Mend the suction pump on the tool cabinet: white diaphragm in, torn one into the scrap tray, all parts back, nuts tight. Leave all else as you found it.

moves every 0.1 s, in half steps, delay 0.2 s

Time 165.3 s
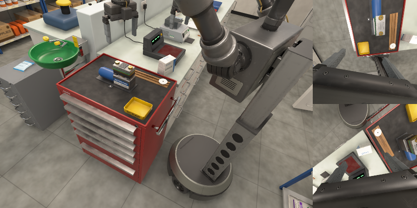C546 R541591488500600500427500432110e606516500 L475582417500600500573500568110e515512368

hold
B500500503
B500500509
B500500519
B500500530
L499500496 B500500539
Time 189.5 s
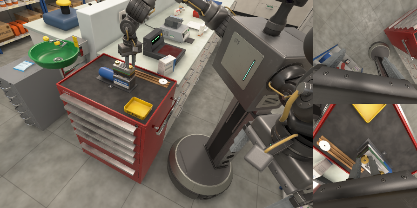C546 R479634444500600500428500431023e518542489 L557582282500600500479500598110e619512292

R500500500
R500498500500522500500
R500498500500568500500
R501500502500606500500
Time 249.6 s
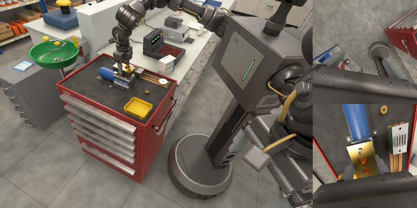C546 R470643448500600500544500590054e512555490 L556582282500600500479500598110e619512292

R500450500
R502448499
R499446496
R496452488e512468475
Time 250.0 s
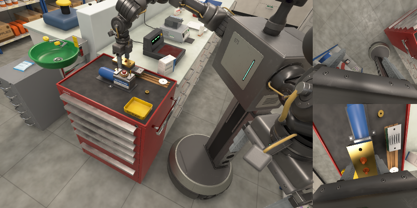C546 R470633448500600500544500590054e514549489 L556582282500600500479500598110e619512292

R491464477e511470460
R483490461e502492447
R477520450e493516437
R472550439e484544428
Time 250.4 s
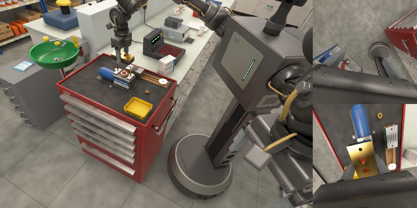C546 R469624446500600500544500590054e517543485 L556582282500600500479500598110e619512292

R470566436e482562422
R472580439
R477588446
R482592457
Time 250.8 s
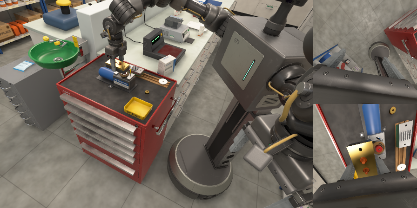C546 R464633434501600500544500590054e514551470 L556582282500600500479500598110e619512292

R486592466
R490580478
R495568486
R497548495
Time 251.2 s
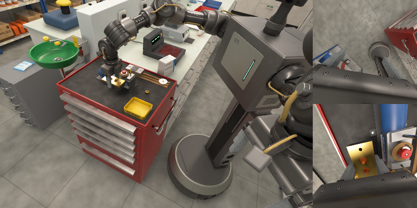C546 R459654424501600500544500590054e512571454 L556582282500600500479500598110e619512292

R499534498
R499526498
R502524499
R501520502
